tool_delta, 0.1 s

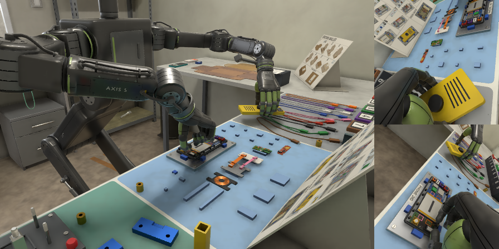R 19 346 627, -1 100 0, 67 1 74, 5, tips 18 33 107, 18 61 108, 6 43 74, -10 40 66, -21 39 60. L 277 336 927, -3 100 0, -2 0 100, 67, tips 15 -7 124, 21 -90 125, 4 -90 125, -13 -90 121, -27 -85 109. Base. Camera 388, 0 40 92, 100 -1 0

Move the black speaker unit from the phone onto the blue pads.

R500501505500500500500t500500500i500500500m500500500r500500500l499500500 L501500499500500500485t504439476i499538493m501521497r500511500 B500500500
